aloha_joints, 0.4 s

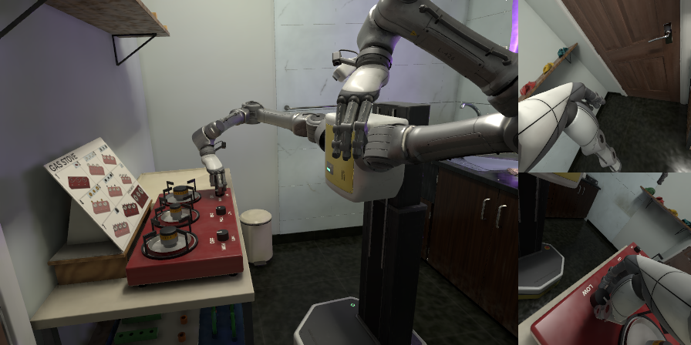R joints 77 76 -74 114 127 -60 -57, 538 -225 102, 0 0 -100, -21 98 0, 30, tips 15 27 134, 26 73 136, 7 73 136, -11 45 66. L joints 110 120 -62 117 -88 111 -120, 342 480 407, 0 0 -100, -71 -70 0, 104, tips 9 10 133, 25 -112 135, 6 -113 135, -11 -113 131. Torso joints 656. Base. Camera 645 1019 535, -21 -94 -28, -97 23 -4
[1.917, 2.097, -1.086, 2.042, -1.543, 1.938, -2.103, 1.00, 0.009, 0.010, 0.133, 0.025, -0.112, 0.135, 0.006, -0.113, 0.135, -0.011, -0.113, 0.131, 1.353, 1.320, -1.286, 1.995, 2.211, -1.052, -0.994, 0.29, 0.015, 0.027, 0.134, 0.026, 0.073, 0.136, 0.007, 0.073, 0.136, -0.011, 0.045, 0.066, 0.656, 0.000, 0.000, 0.000]

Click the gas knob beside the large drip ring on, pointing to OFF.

[1.917, 2.099, -1.087, 2.043, -1.543, 1.936, -2.103, 1.00, 0.009, 0.010, 0.133, 0.025, -0.112, 0.135, 0.006, -0.113, 0.135, -0.011, -0.113, 0.131, 1.368, 1.327, -1.273, 1.995, 2.226, -1.071, -0.983, 0.23, 0.015, 0.030, 0.133, 0.026, 0.071, 0.135, 0.007, 0.072, 0.135, -0.011, 0.044, 0.066, 0.656, 0.000, 0.000, 0.000]
